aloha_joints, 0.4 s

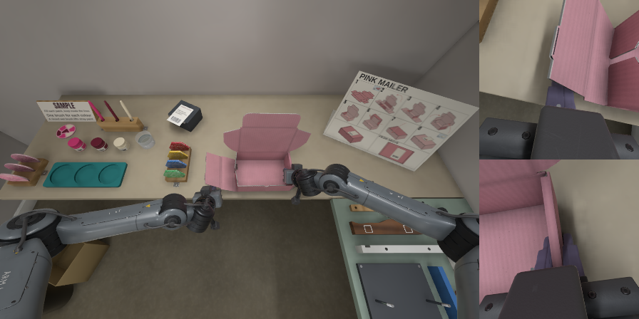R joints 58 49 -87 102 -36 -43 115, 552 -211 29, 57 7 -82, 6 -100 -4, 13. L joints 55 41 -95 116 -25 -69 127, 469 107 47, 68 -5 -73, 8 -99 14, 0. Torso joints 618. Base. Head 0 62. Camera 225 0 753, 47 0 -88, 0 -100 0
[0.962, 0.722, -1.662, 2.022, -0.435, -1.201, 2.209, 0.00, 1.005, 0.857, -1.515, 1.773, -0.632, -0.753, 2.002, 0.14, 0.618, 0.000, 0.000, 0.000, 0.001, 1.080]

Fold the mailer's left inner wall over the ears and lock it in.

[1.039, 0.803, -1.777, 2.101, -0.028, -0.949, 2.175, 0.43, 1.024, 0.849, -1.547, 1.775, -0.632, -0.780, 1.988, 0.07, 0.617, 0.000, 0.000, 0.000, 0.000, 1.080]
